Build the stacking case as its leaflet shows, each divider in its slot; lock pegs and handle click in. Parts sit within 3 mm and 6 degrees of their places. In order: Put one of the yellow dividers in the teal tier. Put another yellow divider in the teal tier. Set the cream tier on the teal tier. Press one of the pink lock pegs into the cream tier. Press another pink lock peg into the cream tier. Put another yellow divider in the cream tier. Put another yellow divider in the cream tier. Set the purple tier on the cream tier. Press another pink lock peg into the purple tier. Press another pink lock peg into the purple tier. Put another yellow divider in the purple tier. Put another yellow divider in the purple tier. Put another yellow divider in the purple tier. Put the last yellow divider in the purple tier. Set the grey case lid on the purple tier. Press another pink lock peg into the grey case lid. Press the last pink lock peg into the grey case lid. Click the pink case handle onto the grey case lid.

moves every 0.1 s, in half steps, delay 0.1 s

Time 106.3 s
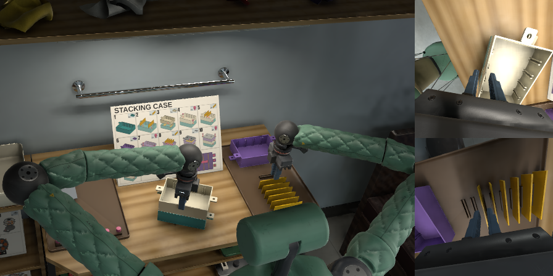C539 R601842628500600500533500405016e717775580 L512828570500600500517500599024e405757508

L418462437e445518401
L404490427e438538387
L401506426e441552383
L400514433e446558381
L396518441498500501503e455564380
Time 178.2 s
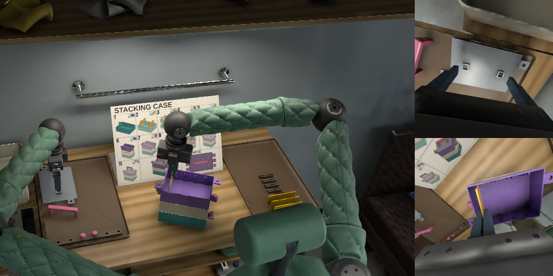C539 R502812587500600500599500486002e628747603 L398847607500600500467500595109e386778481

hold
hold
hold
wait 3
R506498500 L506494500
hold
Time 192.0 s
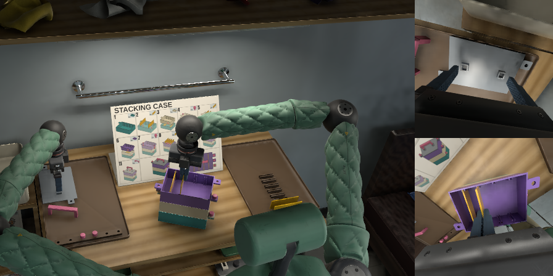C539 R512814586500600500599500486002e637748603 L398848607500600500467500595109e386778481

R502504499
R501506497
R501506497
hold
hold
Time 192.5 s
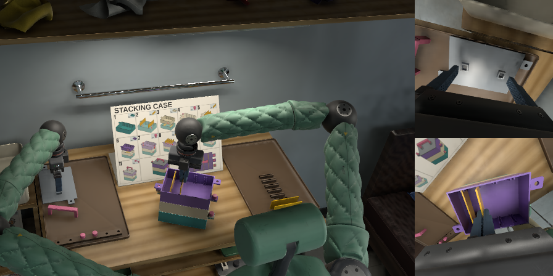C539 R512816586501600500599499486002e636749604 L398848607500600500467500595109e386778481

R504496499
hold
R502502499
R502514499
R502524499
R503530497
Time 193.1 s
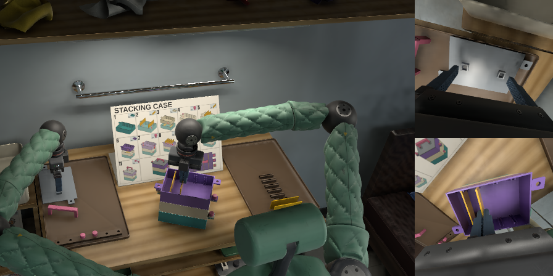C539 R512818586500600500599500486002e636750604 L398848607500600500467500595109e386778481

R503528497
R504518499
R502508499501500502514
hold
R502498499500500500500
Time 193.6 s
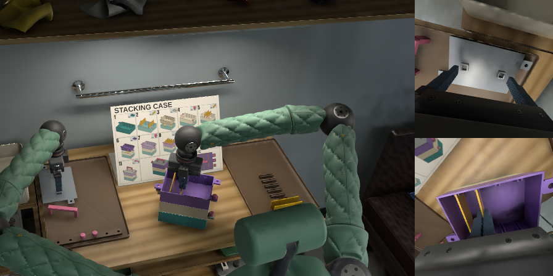C539 R512824586500600500599500486003e636753606 L398848607500600500467500595109e386778481

hold
hold
hold
R504480499e493494498
R506458498
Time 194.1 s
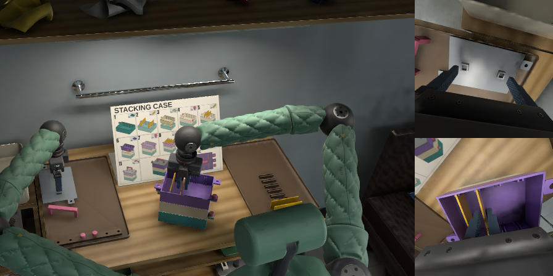C539 R512823586500600500599500486016e636752605 L398848607500600500467500595109e386778481

R522430500500506500500
R545416506500514500500
R582438514500526500500e576478482
R617468520500536500500e607490479
R630494521500542500500e623508479
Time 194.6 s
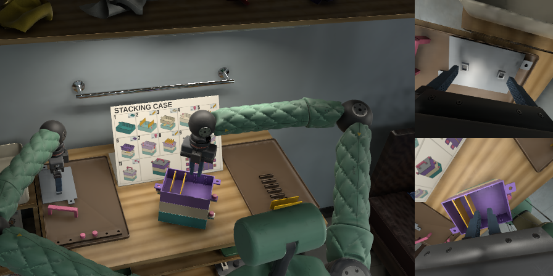C539 R525808588500600500596500471016e648745601 L398848607500600500467500595109e386778481

R629508519500542500500e617520477
R630516521499542498500e620524472
R630516521499542498500e618528466
R630514521500542500500e617534460
R633514522500542500500e619540453
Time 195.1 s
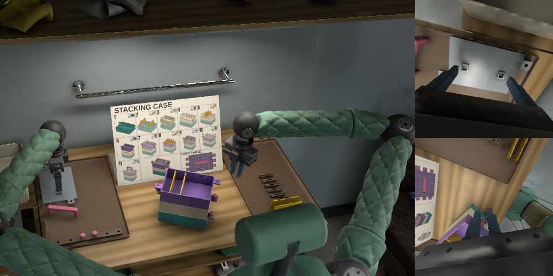C539 R561811594500600500577500436016e684749592 L398848607500600500467500595109e386778481

R633514522499540498500e613544449
R630516521499540498500e605548445
R624528522500540500500e600554443
R619546521500538500500
R598570516501532497500
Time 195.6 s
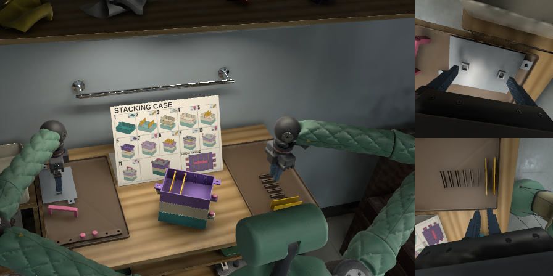C539 R596818600499600500547500411016e717761575 L398848607500600500467500595109e386779481

R568586511501522497500
R541588506499512498500e522540490
R520572503500506500500
R506546500
R503528497
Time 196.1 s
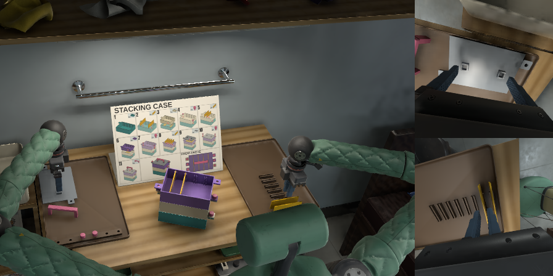C539 R610839603500600499533500405016e730776567 L399848607500600500467500595109e386779481

R501512497
hold
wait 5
R499498498
R497498499
hold
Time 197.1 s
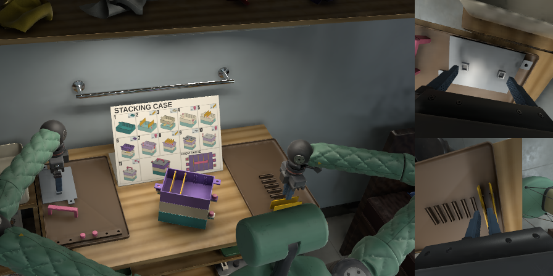C539 R609842602500600500533500406016e731777567 L399848607500600500467500595109e386779481

hold
hold
R501508497
R501518497500502500500
R500526500
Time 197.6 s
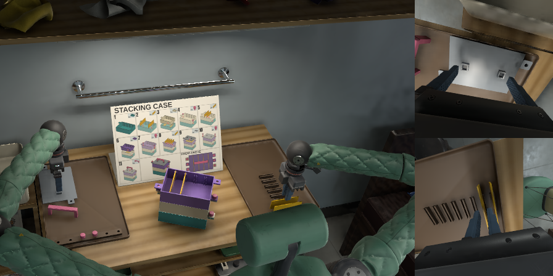C539 R609844602500600500533500405016e730777567 L399848607500600500467500595109e386779481

R500530500
R501524497
R501514497
hold
hold
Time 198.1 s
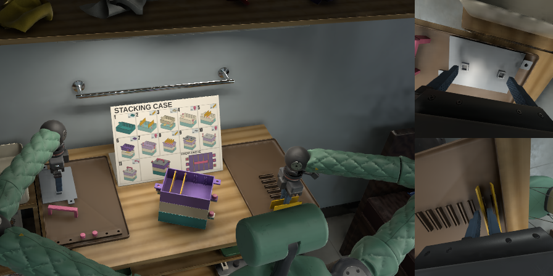C539 R609850603500600500532500405016e730780568 L399848607500600500467500595109e386779481

R502498499500500500484
hold
hold
hold
hold
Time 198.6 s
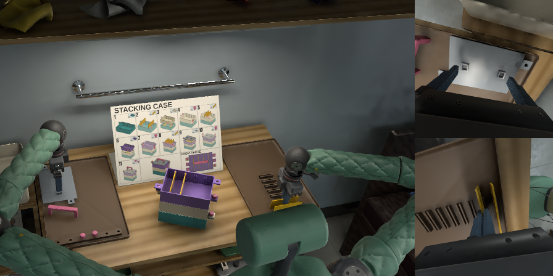C539 R609850603500600500532500405002e730780568 L399848607500600500467500595109e386779481

hold
R501480497e493488505
R499460498e493478503
R490428495502496499500
R476404494500490500500
R451398489500482500500
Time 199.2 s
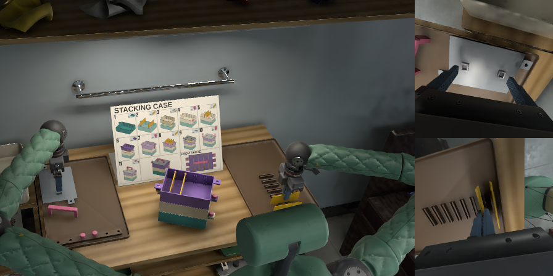C539 R608842602500600500533500406002e729776568 L399848607500600500467500595109e386779481

R423404482500472500500e429432548
R402422477500464500500e407428559
R388436474500460500500e394438566
R386448475500460500500e389446563
R385452473498460501500e385450558
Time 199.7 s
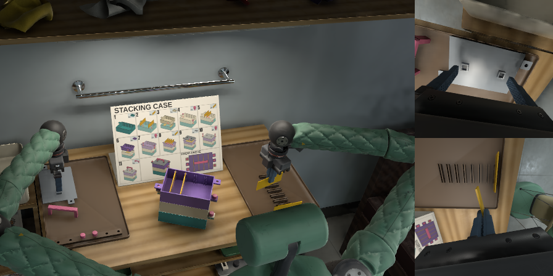C539 R586819598501600500558500418002e710759580 L398848607500600500467500595109e386779481

R384452471499458503500e381456554
R388454474501458502500e383464547
R386452475501458502500e379466542
R385454473500458500500e376474539
R382458472501456502500e372478536
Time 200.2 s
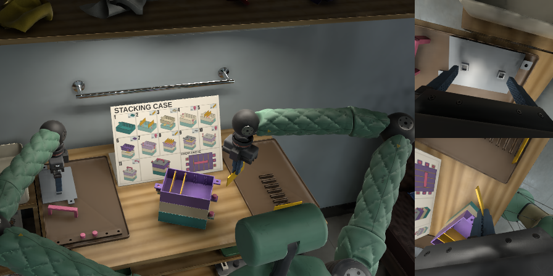C539 R553806591501600500585500447002e679746592 L398848607500600500467500595109e386779481

R385470473499458503500e375488530
R400496478499464503500e389504529
R420526481501470502500e406520527
R453544488501482502500e438528523
R481548494501492502500
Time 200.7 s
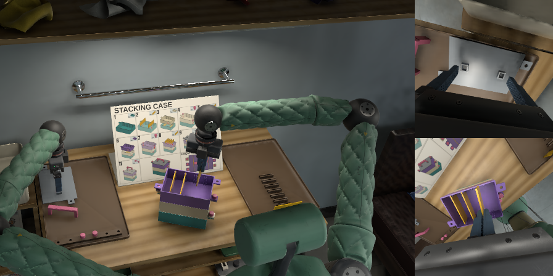C539 R524803585500600500598500481002e649742599 L398848607500600500467500595109e386778481

R497536497
R501522497500498500500
hold
hold
hold
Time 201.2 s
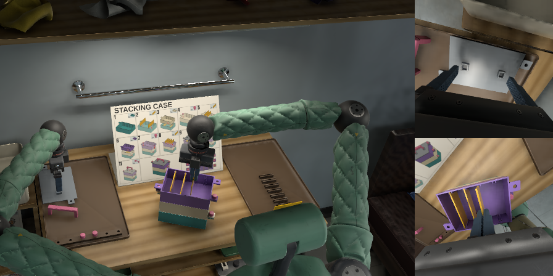C539 R521812584500600500599500486002e645747602 L398848607500600500467500595109e386778481

R504498499
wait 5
R504498499
hold
hold
R504496499
hold
hold
hold
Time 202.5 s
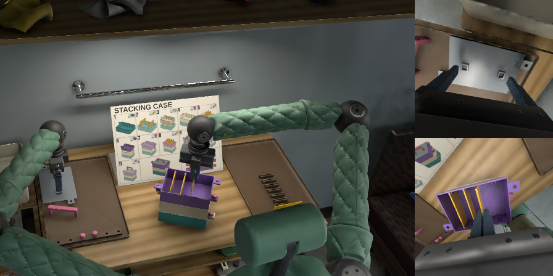C539 R521812584500600500599500486002e646747602 L398848607500600500467500595109e386778481

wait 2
R502498499
R502500499
R501502497
R501504497
R502504499
R504506499
R503506497
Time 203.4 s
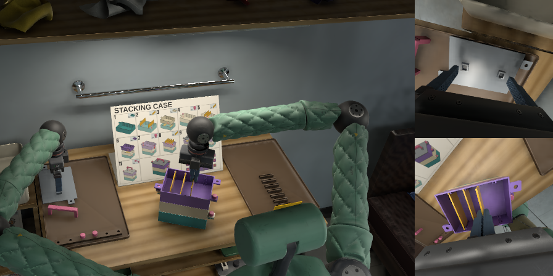C539 R521813584500600500599500486002e645747602 L398848607500600500467500595109e386778481

R503506497
R502504499
R502506499
R502504499
hold
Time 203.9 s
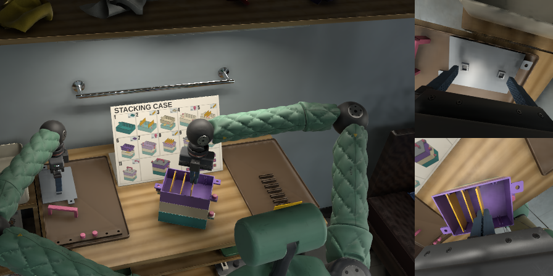C539 R521816584500600500599500486002e645749603 L398848607500600500467500595109e386778481

hold
R503508497
R503520497
R502528499e488516509
R502530499
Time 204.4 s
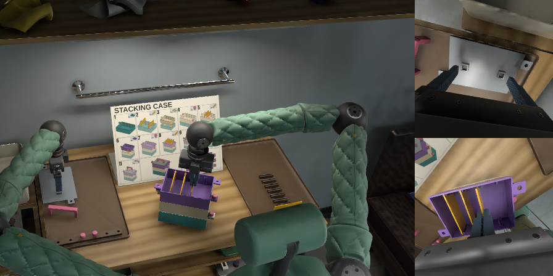C539 R521818584500600500599500486002e645750604 L398848607500600500467500595109e386778481

R504522499
R502514499500500500514
R502504499
hold
hold
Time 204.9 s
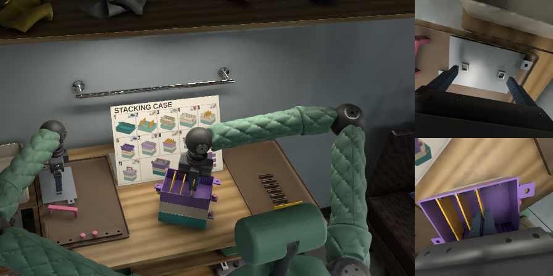C539 R521824584501600500599499486016e644752605 L398848607500600500467500595109e386778481

hold
hold
hold
R504482499
R504464499
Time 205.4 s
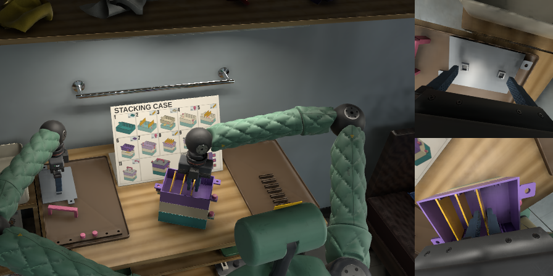C539 R521824584500600500599500486016e644752605 L398848607500600500467500595109e386778481

R512438498501504502500e509478490
R531422497500508500500e526470484
R568442493500520500500e561480481
R602474491500532500500e595496479
R619502493500538500500e609508476
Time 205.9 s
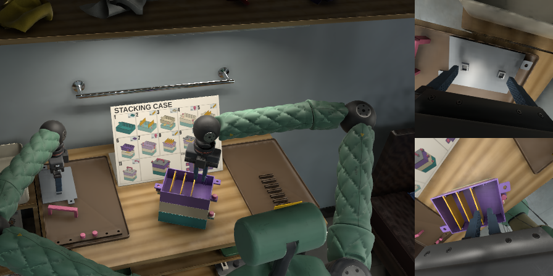C539 R528810583500600500598500478016e653745600 L398848607500600500467500595109e386778481

R622520494500540500500e610520475
R619530498500540500500e605528473
R617530503499540498500e608532470
R617530509499540498500e610538463
R616530514500540500500e610544456
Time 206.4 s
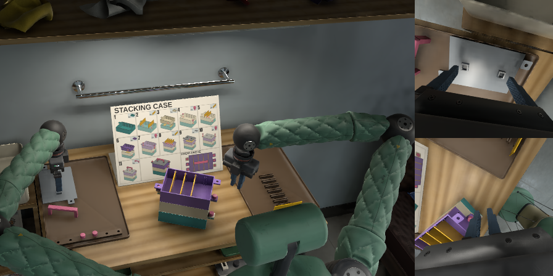C539 R561815583500600500582500443016e686749591 L398848607500600500467500595109e386778481

R617530520500540500500e606550453
R614528525499540498500e601554451
R615532531499540498500e599560445
R610534535500540500500e589562443
R598542533500536500500e574560448
